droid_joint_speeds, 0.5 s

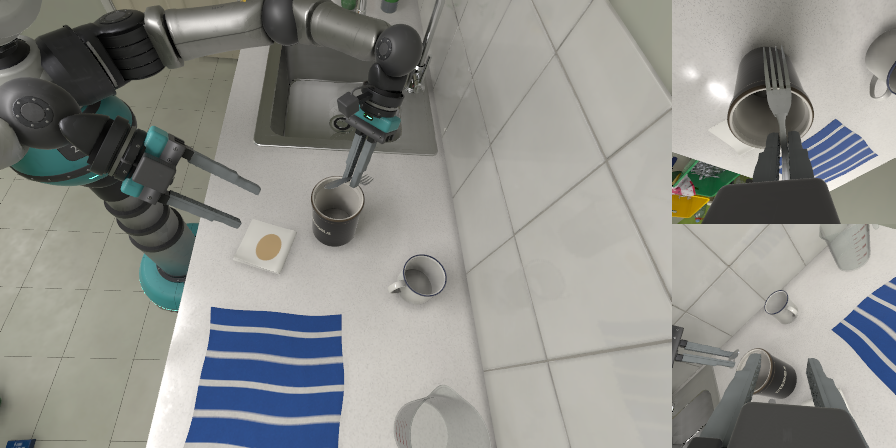R joints 120 23 -92 109 -102 56 -77, 438 120 290, 58 52 -62, 13 -82 -56, 45. L joints 102 62 -86 67 113 -96 103, 465 332 186, 11 -41 -91, 99 7 9, 8. Torso joints 251. Camera 687 26 698, -29 37 -88, 69 72 7

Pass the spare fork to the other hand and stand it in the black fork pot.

[-0.11, -0.13, 0.03, 0.19, -0.88, 0.00, 0.73, 0.48, -0.01, 0.10, 0.17, 0.45, 0.28, 0.31, 0.87, 1.00, 0.000]
